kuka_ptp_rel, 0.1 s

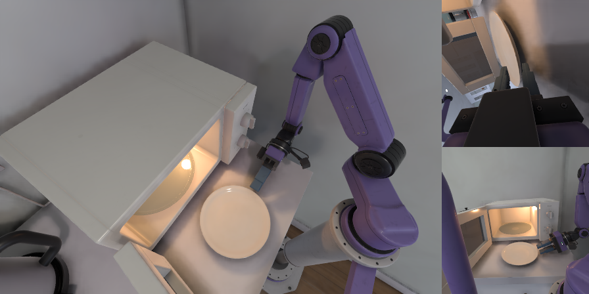R joints 55 -41 46 142 -98 -64 80, 290 35 944, 3 91 -41, -1 -41 -91, 26. Camera 263 300 1515, 28 -47 -83, -84 -55 3

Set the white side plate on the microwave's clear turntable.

PTP_REL {A1 -0.64, A2 -0.32, A3 0.53, A4 0.22, A5 1.31, A6 -0.09, A7 -0.84}
